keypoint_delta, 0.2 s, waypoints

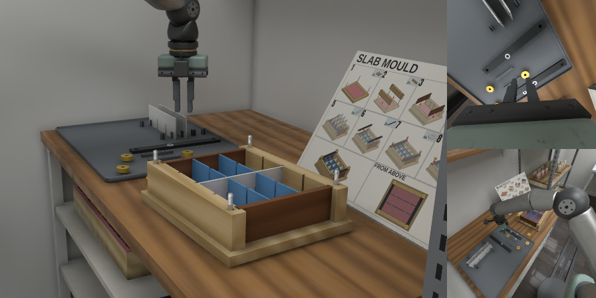R -89 278 1275, 0 100 0, 100 0 -6, 18. Base. Camera 400, 0 29 96, 100 -2 0

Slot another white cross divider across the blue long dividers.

R467501593500499493499499512 B500499500
